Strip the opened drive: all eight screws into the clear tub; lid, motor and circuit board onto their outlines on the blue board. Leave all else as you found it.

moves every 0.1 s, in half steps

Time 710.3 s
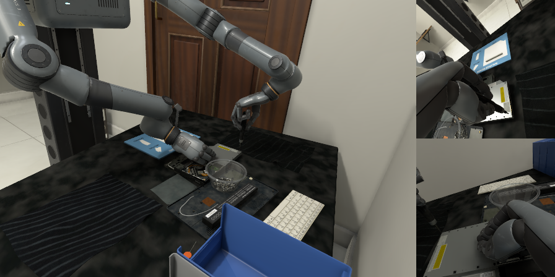C526 R514607435563563545558500419000t517537623i524549624m506544571r487540563e411531387 L542585450494600495598504478007t516466623i524443624m506441624r486457556e509507500

hold
hold
hold
hold
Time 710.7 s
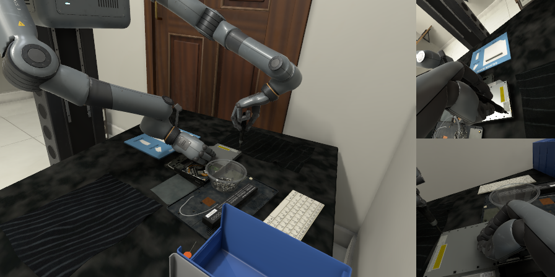C526 R514607435563563545558500419000t517537623i524549624m506544571r487540563e411531387 L542586450494600495598504478007t516466623i524443624m506441624r486457556e509507499

L500502500
hold
L500502500
hold
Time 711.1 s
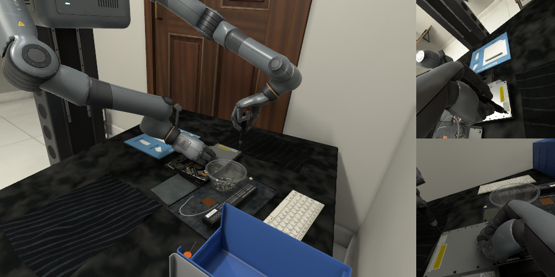C526 R514607435563563545558500419000t517537623i524549624m506544571r487540563e411531387 L542586450494600495598504478007t516466623i524443624m506441624r486457556e509507499

hold
hold
L500498500
hold
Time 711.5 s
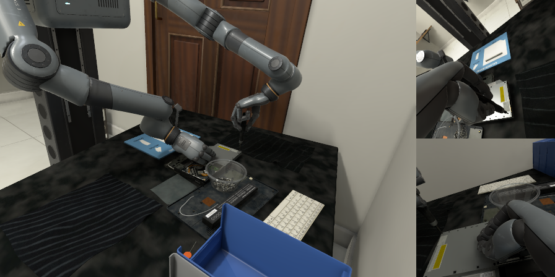C526 R514607435563563545558500419000t517537623i524549624m506544571r487540563e411531387 L542586450494600495598504478007t516466623i524443624m506441624r486457556e509507499

hold
L500502500
hold
hold
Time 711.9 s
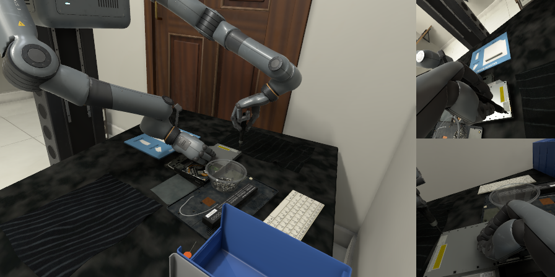C526 R514607435563563545558500419000t517537623i524549624m506544571r487540563e411531387 L542586450494600495598504478007t516466623i524443624m506441624r486457556e509507499

hold
hold
hold
hold
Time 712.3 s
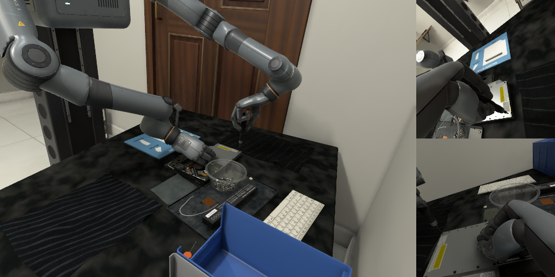C526 R514607435563563545558500419000t517537623i524549624m506544571r487540563e411531387 L542586450494600495598504478007t516466623i524443624m506441624r486457556e509507499

hold
hold
L501498499
L501496499
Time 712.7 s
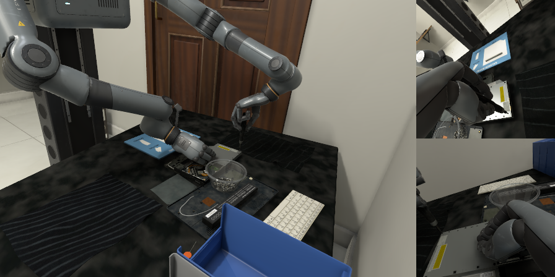C526 R514607435563563545558500419000t517537623i524549624m506544571r487540563e411531387 L542586450494600495598504478007t516466623i524443624m506441624r486457556e509507499

L500498500
L500502500
L500504500
hold
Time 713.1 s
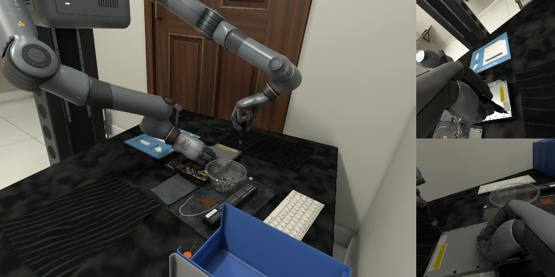C526 R514607435563563545558500419000t517537623i524549624m506544571r487540563e411531387 L542586450494600495598504478007t516466623i524443624m506441624r486457556e509507499

hold
hold
hold
hold
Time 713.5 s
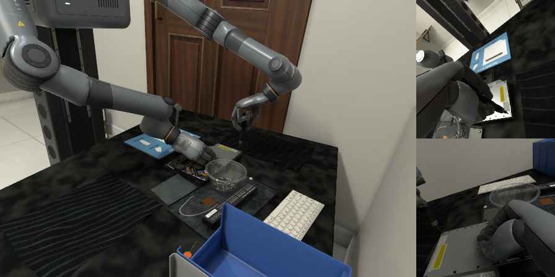C526 R514607435563563545558500419000t517537623i524549624m506544571r487540563e411531387 L542586450494600495598504478007t516466623i524443624m506441624r486457556e509507499

hold
hold
hold
L500496500
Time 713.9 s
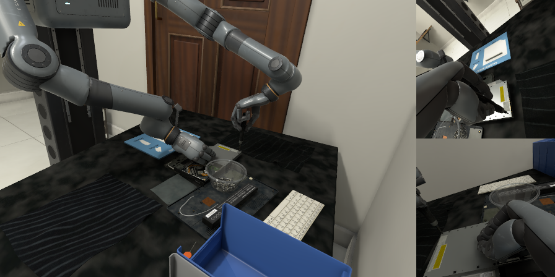C526 R514607435563563545558500419000t517538623i524549624m506544571r487540563e411531387 L542586450494600495598504478007t516466623i524443624m506441624r486457556e509507499

hold
hold
L501504501
hold
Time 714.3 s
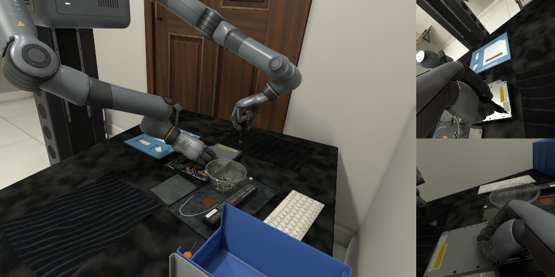C526 R514607435563563545558500419000t517538623i524549625m506544571r487540563e411531387 L542586450494600495598504478007t516466623i524443624m506441624r486457556e509507499

hold
hold
Ri500502500
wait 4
L499498499
L499496499
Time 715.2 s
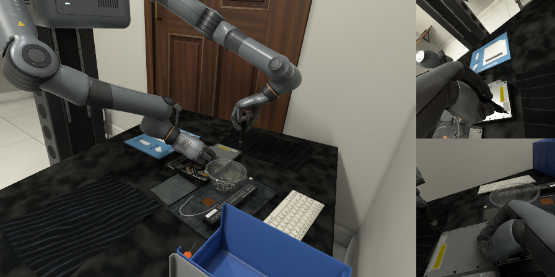C526 R514607435563563545558500419000t517538623i524549624m506544571r487540563e411531387 L542586450494600495598504478007t516466623i524443624m506441624r486457556e509507499

L500498500
L500502500
L501504499
hold
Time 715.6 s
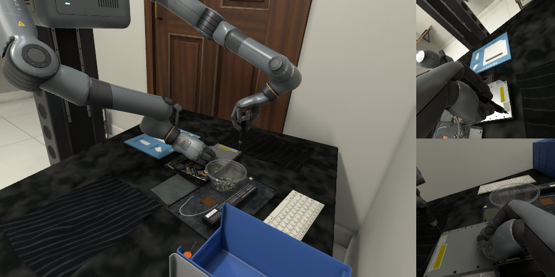C526 R514607435563563545558500419000t517538623i524549624m506544571r487540563e411531387 L542586450494600495598504478007t516466623i524443624m506441624r486457556e509507499

hold
hold
hold
hold
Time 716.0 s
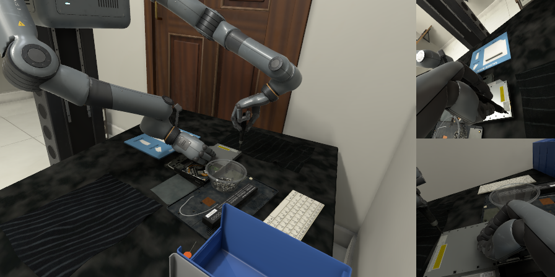C526 R514607435563563545558500419000t517538623i524549624m506544571r487540563e411531387 L542586450494600495598504478007t516466623i524443624m506441624r486457556e509507499

hold
hold
hold
L500498500
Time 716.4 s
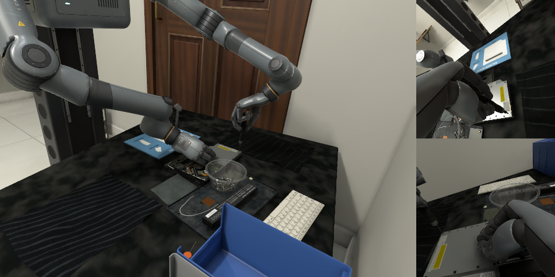C526 R514607435563563545558500419000t517538623i524549624m506544571r487540563e411531387 L542586450494600495598504478007t516466623i524443624m506441624r486457556e509507499

L499496501
hold
Ri500503500 L501502501
L501504499
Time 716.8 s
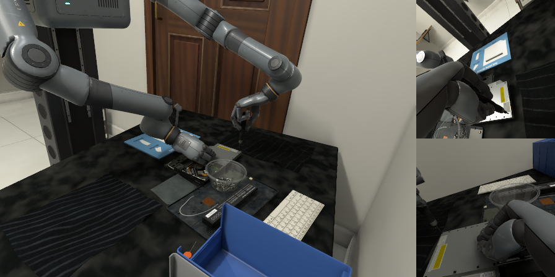C526 R514607435563563545558500419000t517538623i524549624m506544571r487540563e411531387 L542586450494600495598504478007t516466623i524443624m506441624r486457556e509507499

hold
hold
hold
hold
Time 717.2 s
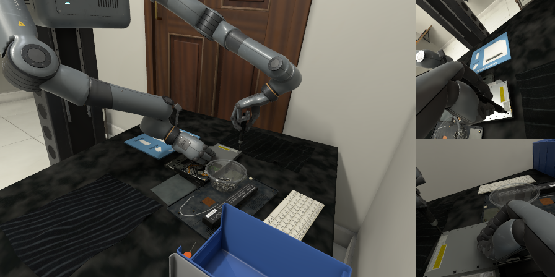C526 R514607435563563545558500419000t517538623i524549624m506544571r487540563e411531387 L542586450494600495598504478007t516466623i524443624m506441624r486457556e508507499

hold
hold
hold
hold
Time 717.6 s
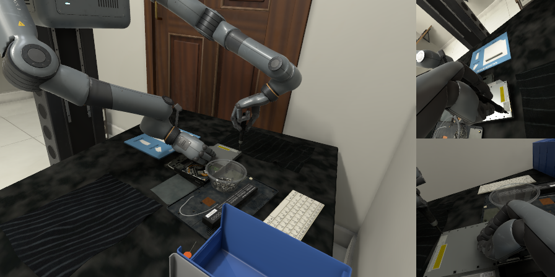C526 R514607435563563545558500419000t517538623i524549624m506544571r487540563e411531387 L542586450494600495598504478007t516466623i524443624m506441624r486457556e508507499

L501498501
L501496501
L500498500
L500502500
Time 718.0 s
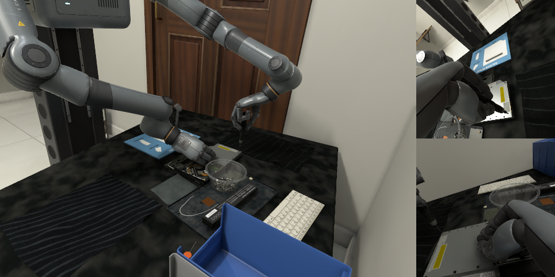C526 R514607435563563545558500419000t517538622i524549624m506544571r487540563e411531387 L542585450494600495598504478007t516466623i524443624m506441624r486457556e509507499

L501504499
hold
hold
hold
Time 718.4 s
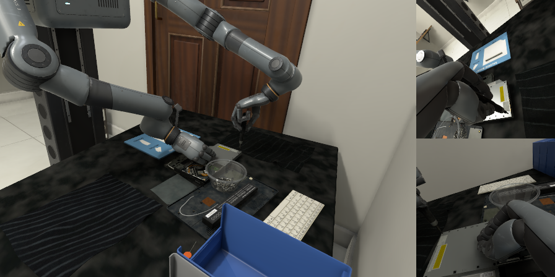C526 R514607435563563545558500419000t517538623i524549624m506544571r487540563e411531387 L542586450494600495598504478007t516466623i524443624m506441624r486457556e508507499

hold
hold
hold
hold
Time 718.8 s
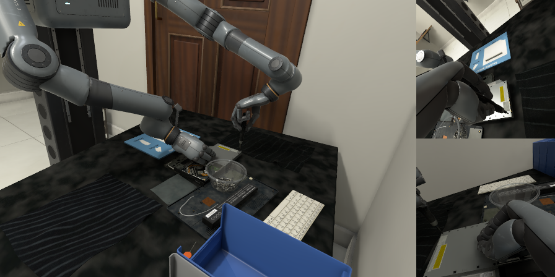C526 R514607435563563545558500419000t517538622i524549625m506544571r487540563e411531387 L542586450494600495598504478007t516466623i524443624m506441624r486457556e509507499

hold
L500496500
hold
Ri500502500 L500500500
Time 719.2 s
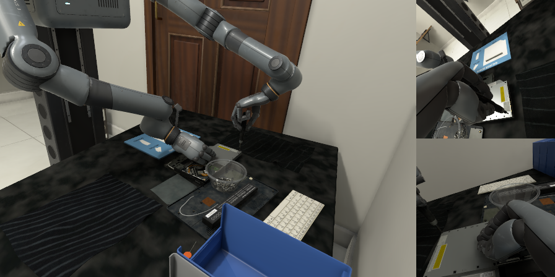C526 R514607435563563545558500419000t517538622i524549625m506544571r487540563e411531387 L542585450494600495598504478007t516466623i524443624m506441624r486457556e509507499

L500504500
hold
hold
hold
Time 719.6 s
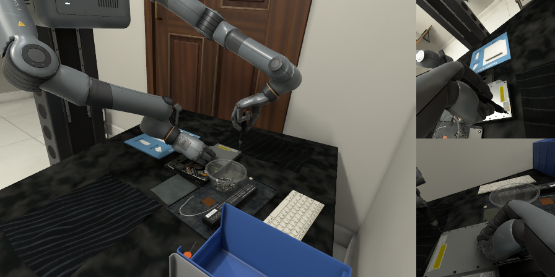C526 R514607435563563545558500419000t517538623i524549624m506544571r487540563e411531387 L542586450494600495598504478007t516466623i524443624m506441624r486457556e508507499

L500502500
hold
L499502499
hold
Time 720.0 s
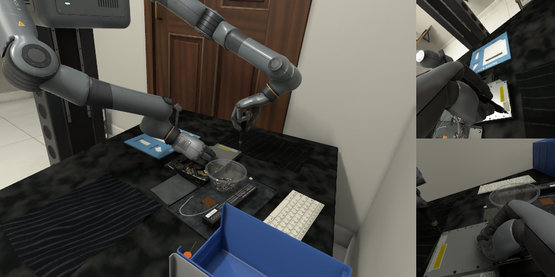C526 R514607435563563545558500419000t517538623i524549624m506544571r487540563e411531387 L542586450494600495598504478007t516466623i524443624m506441624r486457556e508507499

L500502500
hold
hold
L500502500500480500500
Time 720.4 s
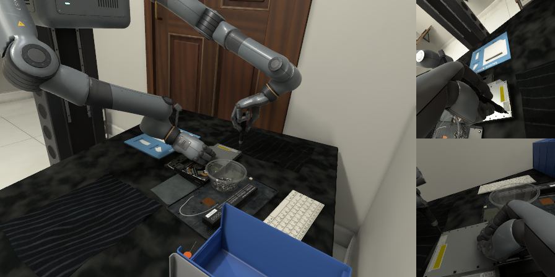C526 R514607435563563545558500419000t517538622i524549624m506544571r487540563e411531387 L542586450494600495598504478007t516466623i524443624m506441624r486457556e508507499

L499502501500456500500
L497502503500428500500e496508572
Ri500503500 L496502501500406500500
R500506500 L496502501500392500500
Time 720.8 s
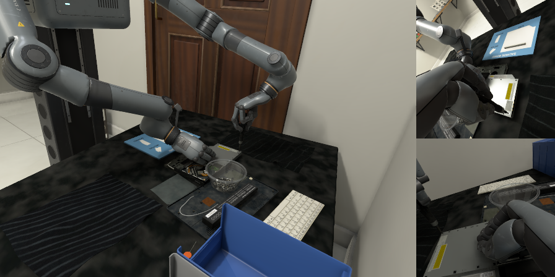C526 R514607435563563545558500419000t517538622i524549624m506544571r487540563e411531387 L541586450498600494596504528007t516466623i524443624m506441624r486457556e507509513

L494502500500390500500
R499504499 L496502496500392500500
L496502493500394500500
L496502493500402500500e461490580
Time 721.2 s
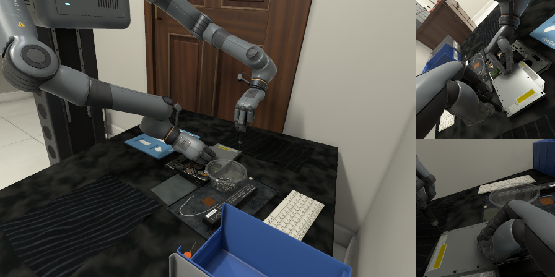C526 R514607435563563545558500419000t517538622i524549625m506544571r487540563e411531386 L540586450503600495554503584007t516466623i524443624m506441624r486457556e498510536

L496502493499410499500e465490561
L499502496499416499500e458508546
L501500499499418499500
L501502499499414499500e424572509
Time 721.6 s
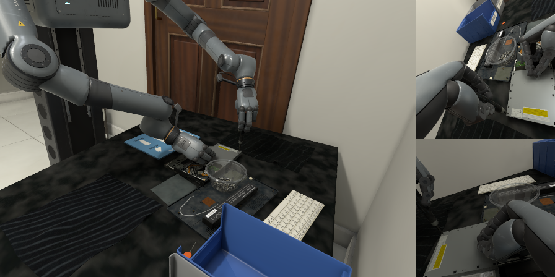C526 R514607435563563545558500419000t517538622i524549625m506544571r487540563e411531387 L540586449506600498482503598007t516466623i524443624m506441624r486457556e489512546

L501502499500412497500
L503502500500406497500m500518491
L501502496500398497500
L500502494503392497500
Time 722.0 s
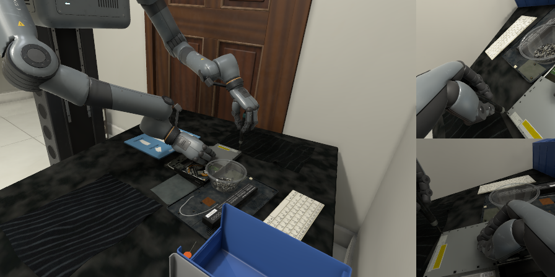C526 R514607435563563545558500419000t517538622i524549625m506544571r487540563e411531387 L541585448506600501423504564007t516466623i524443624m506441624r486457556e469532538

L500502494503390497500
L503502494503390497500
L501502496501390499500e483528377
L501502496501390499500e522506395
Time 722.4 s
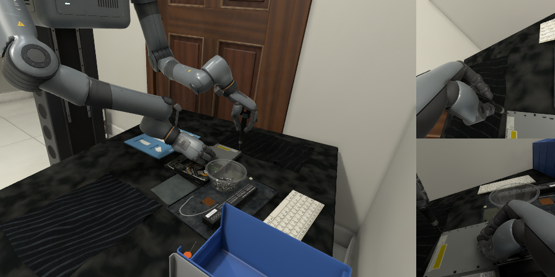C526 R514607435563563545558500419000t517538622i524549625m506544571r487540563e411531387 L541585448503600505401503487007t516466623i524443624m506441624r486457556e460543513

L503502497503390500500e560486416
L504500501503400500500e560480422
L504492501503426500500
L503488500503476500500
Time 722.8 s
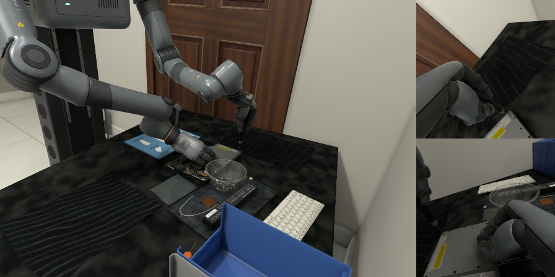C526 R514607435563563545558500419000t517538622i524549625m506544571r487540563e411531386 L542584448498600506433504426007t516466623i524443624m506441624r486457556e469540497

Ri500502500 L501492501501546501500
R501504501 L501498504501592504500
L500500503501608504500
L499500499499612504500
